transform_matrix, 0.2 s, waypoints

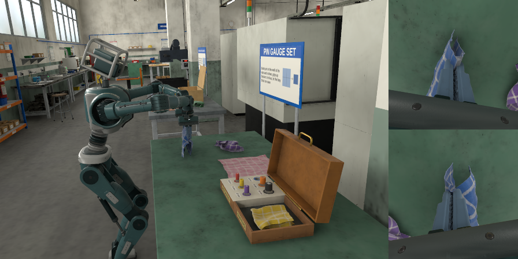R 477 -132 141, 0 0 -100, -100 -1 0, 2. L 482 105 142, 1 1 -100, 100 -1 1, 3. Base. Camera 260 -1810 634, 14 96 -26, 99 -16 -5
right matrix: 0.007 -1.000 0.002 0.477 -1.000 -0.007 0.001 -0.132 -0.001 -0.002 -1.000 0.141; gripper: 0.002
left matrix: 0.007 1.000 0.007 0.482 1.000 -0.007 0.014 0.105 0.015 0.007 -1.000 0.142; gripper: 0.003
base: 0.000 0.000 0.000

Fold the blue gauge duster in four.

right matrix: 0.007 -0.999 0.033 0.462 -1.000 -0.007 -0.004 -0.133 0.004 -0.033 -0.999 0.126; gripper: 0.000
left matrix: 0.006 0.999 0.032 0.467 1.000 -0.007 0.015 0.104 0.015 0.032 -0.999 0.128; gripper: 0.006
